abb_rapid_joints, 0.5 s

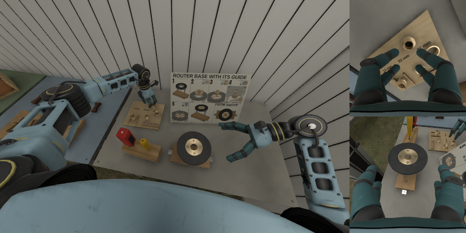R joints -7 37 8 126 -82 99 -155, 319 -159 222, -14 81 -57, 98 17 0, 112, tips 19 -66 131, 19 66 131, -19 66 131, -19 -66 131. L joints 69 37 -85 66 -102 76 -96, 564 255 75, 0 0 -100, -58 -82 0, 32, tips 19 24 131, 19 -24 131, -19 -24 131, -19 24 131. Torso joints 816. Base. Head 10 57. Camera 123 12 652, 53 10 -84, 17 -98 0
T_ROB_R: MoveAbsJ [-7.0,36.9,7.5,126.2,-82.2,98.6,-154.8], vmax, fine, tool0;
T_ROB_R: g_MoveTo 111.7;
T_ROB_R: Set_thumb [18.6,-65.9,131.1];
T_ROB_R: Set_index [18.6,65.7,131.2];
T_ROB_R: Set_middle [-18.6,65.7,131.2];
T_ROB_R: Set_ring [-18.6,-65.7,131.2];
T_ROB_L: MoveAbsJ [69.4,36.7,-84.8,65.5,-102.1,76.5,-95.8], vmax, fine, tool0;
T_ROB_L: g_MoveTo 31.8;
T_ROB_L: Set_thumb [18.9,23.8,131.1];
T_ROB_L: Set_index [18.6,-24.2,131.1];
T_ROB_L: Set_middle [-18.6,-24.4,131.3];
T_ROB_L: Set_ring [-18.6,24.4,131.3];
Set_torso [815.6];
Set_base [0.0,0.0,0.0];
Set_head [10.1,57.1];

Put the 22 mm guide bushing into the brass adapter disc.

T_ROB_L: MoveAbsJ [66.4,33.3,-85.7,59.8,-102.8,72.6,-97.6], vmax, fine, tool0;
T_ROB_L: g_MoveTo 32.4;
T_ROB_L: Set_thumb [18.9,24.0,131.2];
T_ROB_L: Set_index [18.6,-24.7,131.4];
T_ROB_L: Set_middle [-18.6,-24.7,131.3];
T_ROB_L: Set_ring [-18.6,24.8,131.3];
Set_base [0.0,0.2,0.0];
Set_head [10.0,57.0];
